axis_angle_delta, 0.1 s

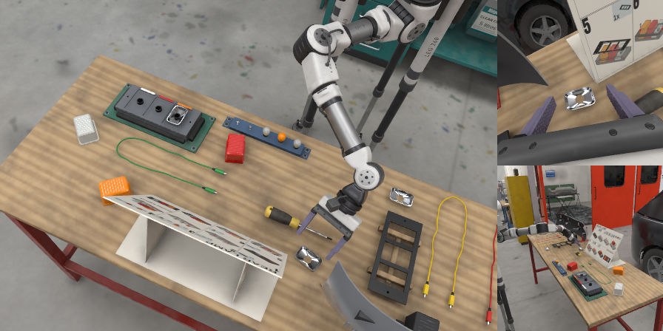R 910 -144 80, 60 -37 -71, -51 -86 1, 87. Base. Camera 1342 -319 1106, -52 -3 -86, -20 98 8

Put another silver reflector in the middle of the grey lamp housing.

position: 0.8 0.4 -1.5; rotation: 0.10 -0.48 0.87 1.5
